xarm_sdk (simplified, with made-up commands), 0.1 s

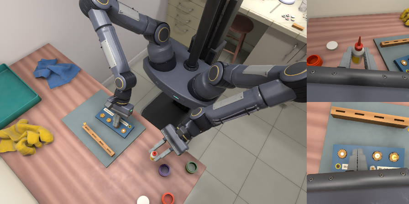R 510 -43 55, 48 12 -87, 24 -97 0, 0. L 517 193 137, 86 -25 -44, -28 -96 0, 26. Base. Camera 681 280 841, -41 -30 -86, -66 75 5
right.set_servo_cartesian([510.2, -42.7, 55.0, -180.0, -29.7, 14.1])
right.set_gripper_position(0)
left.set_servo_cartesian([517.1, 193.1, 137.3, 179.9, -63.7, -16.0])
left.set_gripper_position(198)
base.move(0.0, 0.0, 0.0)

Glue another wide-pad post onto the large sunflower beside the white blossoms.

right.set_servo_cartesian([509.8, -42.6, 48.9, -179.9, -29.6, 14.0])
right.set_gripper_position(10)
left.set_servo_cartesian([517.1, 193.1, 137.4, 179.9, -63.7, -16.0])
left.set_gripper_position(176)
base.move(0.1, 0.0, 0.0)
